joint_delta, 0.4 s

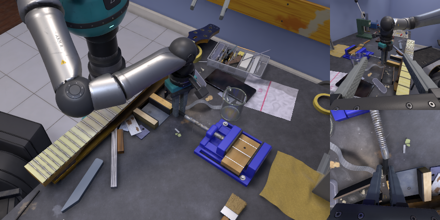R joints 63 32 -76 107 -112 96 93, 366 -65 20, 0 0 -100, -37 -93 0, 13. L joints -13 39 31 124 120 -80 135, 299 173 215, 29 -94 -17, -93 -31 18, 80. Torso joints 156. Camera 664 -551 719, -37 51 -77, 81 58 0

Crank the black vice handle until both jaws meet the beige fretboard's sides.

R501500504502502504516497
